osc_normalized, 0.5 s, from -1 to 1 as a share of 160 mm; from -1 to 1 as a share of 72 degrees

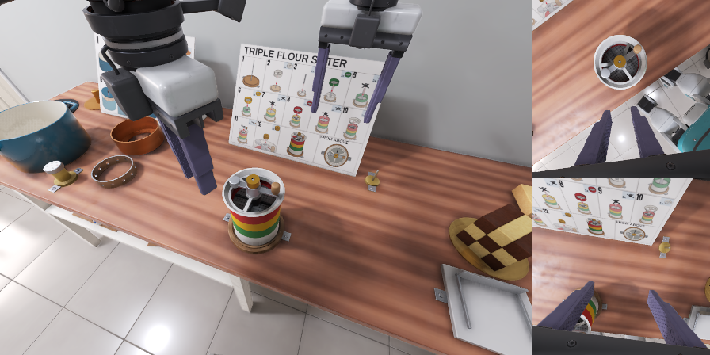R 540 -131 1063, 0 0 -100, -32 -95 0, 93. L 358 112 1055, 2 -1 -100, -70 -72 0, 34. Base. Camera 149 3 1287, 67 3 -74, 4 -100 0

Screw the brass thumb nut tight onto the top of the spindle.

[0.000, 0.000, 0.000, 0.000, 0.000, 0.000, -0.45, -0.316, 0.375, 0.054, 0.000, 0.000, 0.000, 0.48, 0.000, 0.000, 0.000]
